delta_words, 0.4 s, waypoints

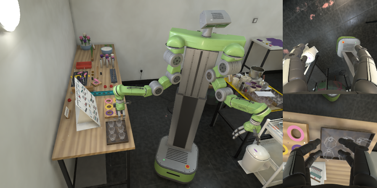R -134 1012 1092, 0 100 0, 33 0 -95, 46, tips 18 -31 147, 18 31 147, -18 31 147, -18 -31 147. L 737 934 815, 0 100 0, -95 0 31, 126, tips 18 74 147, 18 -74 147, -18 -74 147, -18 74 147. Base. Camera 1122, 2 58 81, 100 -4 0

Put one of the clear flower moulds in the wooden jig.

R left 13 down 39 near 4 open 1t500500500i500500500m500500500r500500500 L right 0 tipaway 0 B500500500
